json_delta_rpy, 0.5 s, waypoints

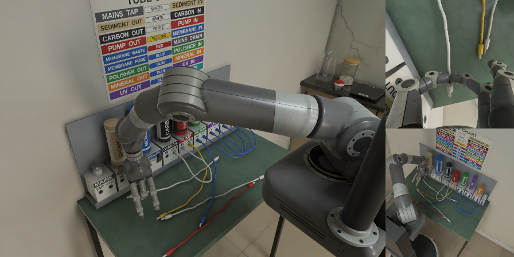R 575 302 923, -7 1 -100, -97 22 7, 0, tips 0 -13 158, 30 95 176, 0 9 160, -30 104 173. Base. Camera -139 623 1715, 65 -53 -55, -63 -78 0

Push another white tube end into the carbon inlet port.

{"arm": {"position": {"x": -14.0, "y": 35.6, "z": 41.4}, "rotation": {"roll": 0.1, "pitch": -0.7, "yaw": 4.7}, "thumb": {"thumb_x": 0.0, "thumb_y": 15.3, "thumb_z": -9.0}, "index": {"index_x": 0.0, "index_y": -0.4, "index_z": 0.2}, "middle": {"middle_x": 0.0, "middle_y": -22.0, "middle_z": -14.0}, "ring": {"ring_x": 0.0, "ring_y": 2.9, "ring_z": -2.8}}}
